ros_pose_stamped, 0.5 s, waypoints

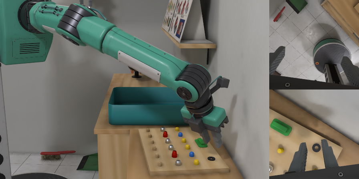R 299 -948 69, 49 9 -87, 17 -99 -1, 28. L 552 370 437, 0 0 -100, 0 -100 0, 110. Base. Camera -349 -1546 431, 53 81 -24, 84 -55 0
right_pose: {position: {x: 0.2988, y: -0.9476, z: 0.0694}, orientation: {x: -0.963, y: -0.082, z: -0.256, w: 0.026}}
right_gripper: {position: 0.0282}
left_pose: {position: {x: 0.5524, y: 0.3701, z: 0.4373}, orientation: {x: -1.000, y: 0.000, z: 0.001, w: 0.000}}
left_gripper: {position: 0.1100}
base: {forward: 0.0000, left: 0.0000, turn_left: 0.000}

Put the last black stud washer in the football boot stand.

right_pose: {position: {x: 0.2986, y: -0.9499, z: 0.0283}, orientation: {x: -0.964, y: -0.082, z: -0.253, w: 0.024}}
left_pose: {position: {x: 0.5518, y: 0.3708, z: 0.4373}, orientation: {x: -1.000, y: 0.000, z: 0.000, w: 0.000}}
